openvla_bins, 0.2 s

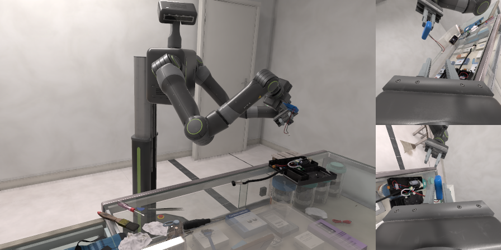R 397 -85 1067, 60 33 73, 53 -85 -5, 19. L 458 -23 1223, -28 22 -93, -72 59 36, 36. Camera 478, 4 -96 -26

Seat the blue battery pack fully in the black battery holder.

132 119 143 127 111 106 28 128 128 128 128 128 128 83
